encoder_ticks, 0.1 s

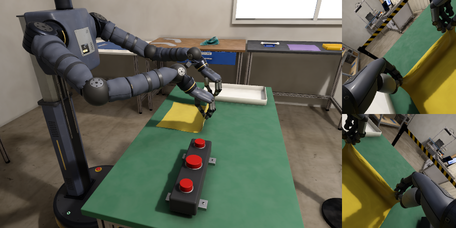R joints 60 27 -65 77 38 -61 40, 684 -122 79, 5 1 -100, 99 16 5, 0, tips 16 45 121, 23 57 124, 5 55 125, -12 52 122, -28 53 109. L joints 57 17 -51 65 41 -59 12, 710 94 81, 5 -2 -100, -92 39 -5, 0, tips 15 -46 121, 17 -57 125, 4 -53 124, -12 -52 122, -28 -53 109. Torso joints 754. Base. Camera 717 -1027 542, -17 87 -46, 98 18 -3
2730,2352,1311,2924,2477,1356,2501,0,16,45,121,23,57,124,5,55,125,-12,52,122,-28,53,109,2692,2247,1471,2790,2519,1376,2186,0,15,-46,121,17,-57,125,4,-53,124,-12,-52,122,-28,-53,109,754,0,0,2048

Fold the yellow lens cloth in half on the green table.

2729,2355,1311,2934,2474,1349,2508,0,20,71,106,20,41,117,5,45,120,-12,52,122,-28,54,109,2689,2251,1471,2802,2516,1370,2195,0,20,-71,107,19,-37,117,4,-45,121,-12,-51,122,-28,-53,109,754,0,0,2048
